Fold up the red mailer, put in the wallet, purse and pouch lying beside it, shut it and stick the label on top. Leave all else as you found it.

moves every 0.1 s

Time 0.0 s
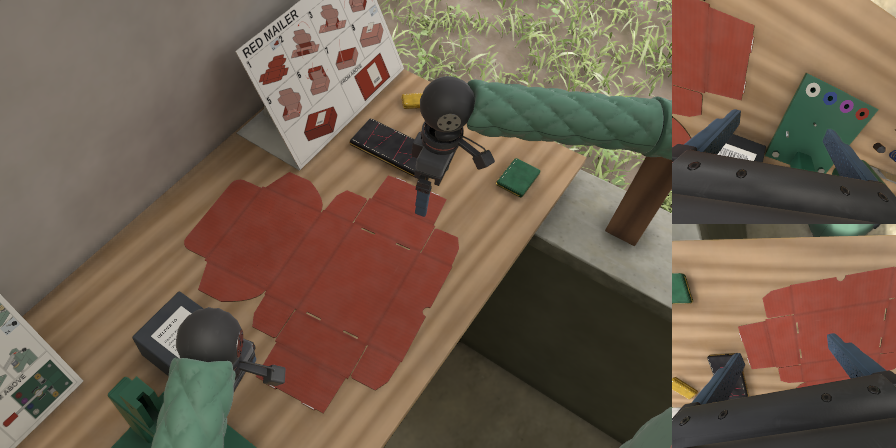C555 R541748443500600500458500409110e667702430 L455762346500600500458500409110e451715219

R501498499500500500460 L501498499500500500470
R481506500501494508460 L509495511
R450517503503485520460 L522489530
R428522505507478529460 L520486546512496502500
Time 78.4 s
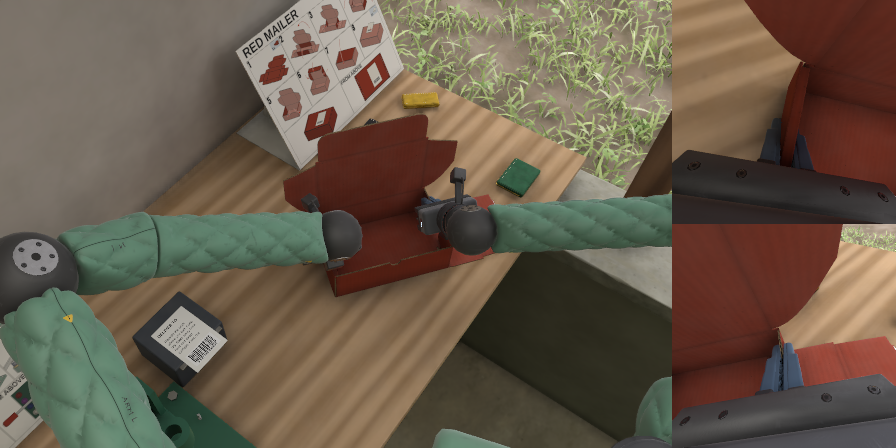C555 R543778460476560576595500530002e678720399 L489787433487589543596500530010e402679350

L499519500
L499519500
hold
hold
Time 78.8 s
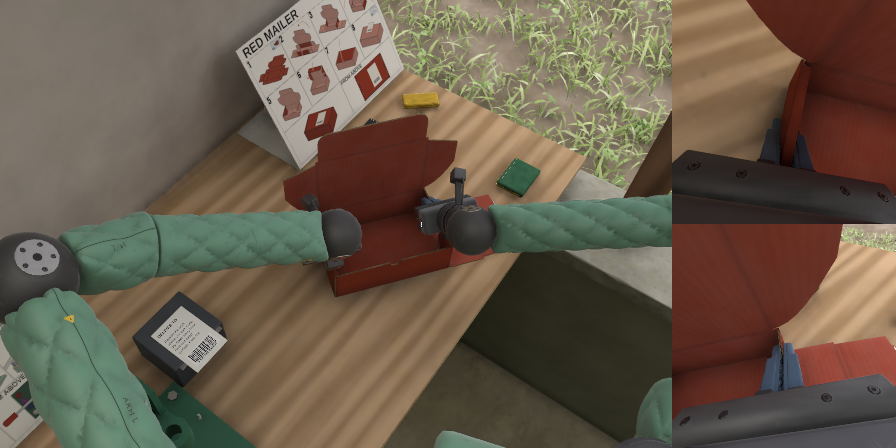C555 R543778460476560576595500530002e678720399 L490788433487590541596500530010e403679351

hold
hold
R500504500503501501528 L498518501509500503510
L498517501509500503508
hold
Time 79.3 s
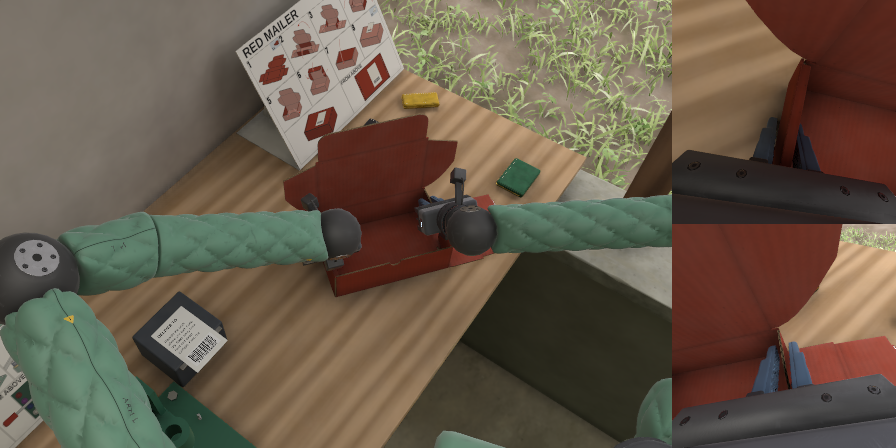C555 R543779460476560576595500530025e678720399 L490788433488591541596499529020e403679350

L498517501
R500504500
L497516501509499504500
L497511502
L497502502
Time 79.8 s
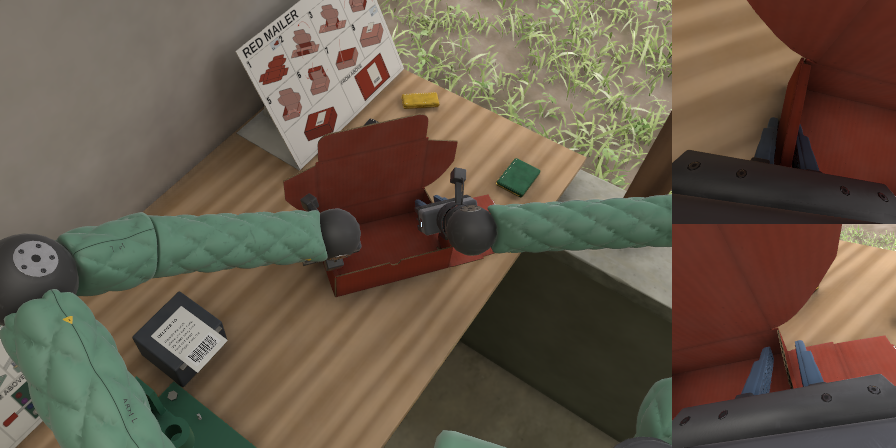C555 R543779460476561576595500530030e678720399 L490788433489591540596499529018e402680350

R500496500 L497493503
R500482500 L498485503e503493500
R500468500 L498483502507500502482
R500460498502500500500 L499487499
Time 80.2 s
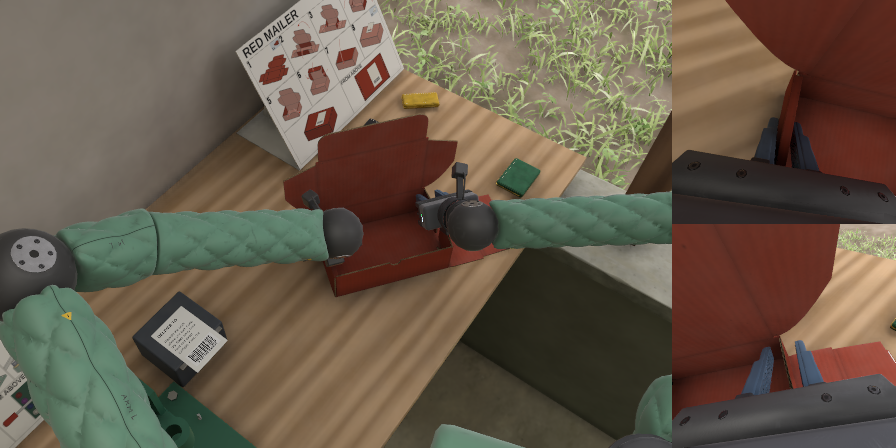C555 R543773460476559577595500530030e679719399 L489784435486588546596500529018e402676349

R510468499496499501500e510487491 Le501502502
R527485502486497503500e527490476
R534495506479494504470e530493471 L493498498
R524496509476492505500 L479495497500498500500
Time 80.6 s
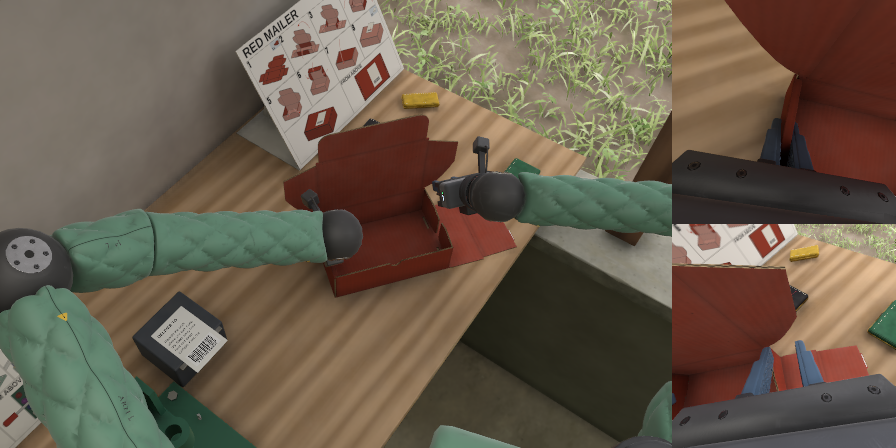C555 R552765461471570565594509533030e688715390 L488783434485587548596500529009e402675348

R510495509476491505500 L466495496500497500500
R505496509476491504500 L459496496500497499500e479502483
R505501509476492504500 L461499496500498499500e482502485
R506507509476492504500 L463498496501498500500
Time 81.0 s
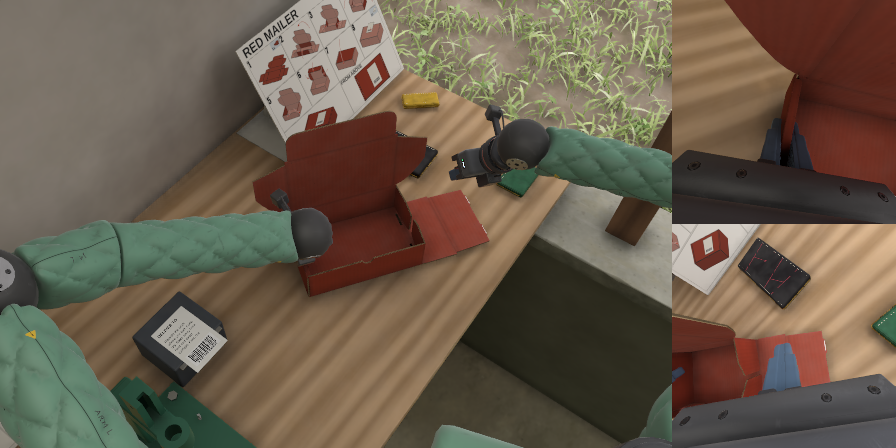C555 R555764466459585534588527538000e690712388 L473781433484587547595500533009e392674340

R501518509476492504500 L464499496501498500500
R491530508476492503500 L464499497500497500500e484505485
R481539506476492503500 L463500497e485505485
R475544505476492503500 L462500497500498500500e484506484
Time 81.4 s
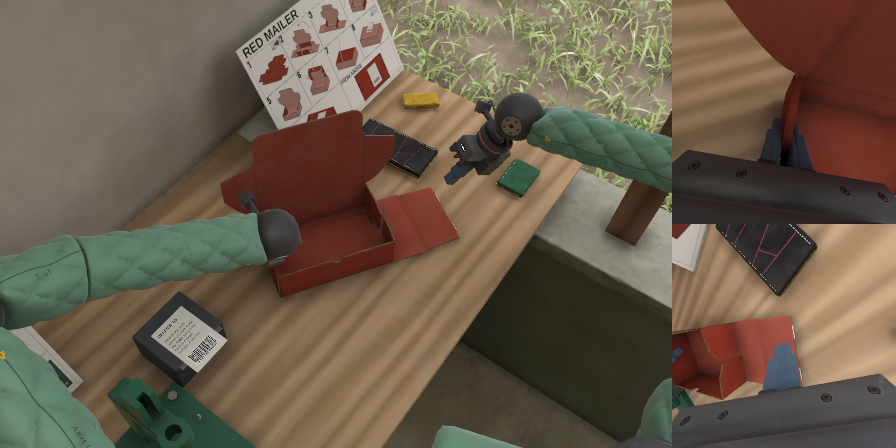C555 R553775470452588498582545535000e682715396 L459781433482587546593500535009e384675332

R469537504481494502500 L462500497501498499500e484508484
R464521503491496501500 L463502497501498499500e486508486
R469508501 L471503496500498500500
R484501499500499500500 L485501496
